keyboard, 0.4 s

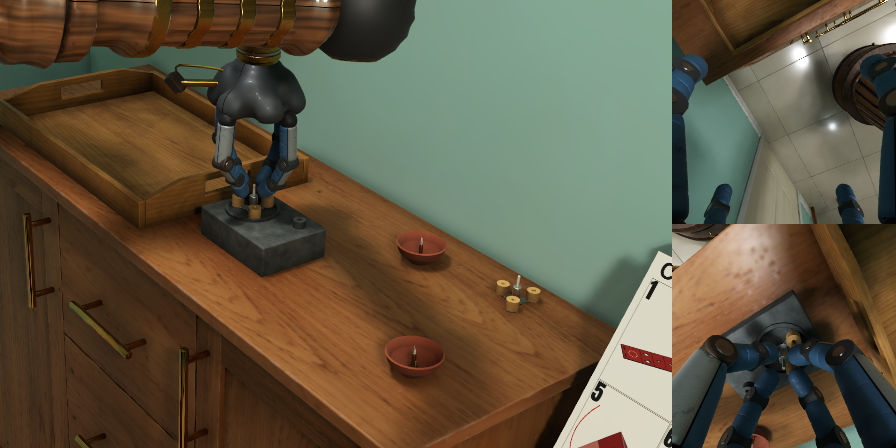R -70 667 1422, -1 100 0, 61 0 79, 23, tips 0 -22 178, 19 1 178, 0 21 179, -21 1 178. L -575 393 1620, 6 100 1, 85 -4 -53, 195, tips 0 110 179, 110 0 179, 0 -110 179, -110 0 179. Camera 758, 3 45 89, 100 -7 0

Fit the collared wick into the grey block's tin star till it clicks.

R> a1 r50 s2 i5 l2 z25 thumb 0 -6 0 index 7 -1 1 middle 0 6 1 ring -4 0 0
